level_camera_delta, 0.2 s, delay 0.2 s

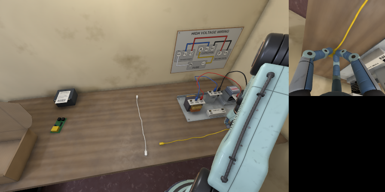R 514 688 425, 17 98 3, -16 -1 99, 4, tips 0 -21 145, 3 2 146, -6 2 147. Base. Head -33 45. Camera 742, 0 71 70, 100 0 0

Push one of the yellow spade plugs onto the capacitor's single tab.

R495464521513517514529t500525486i467481468m536481465 E500500
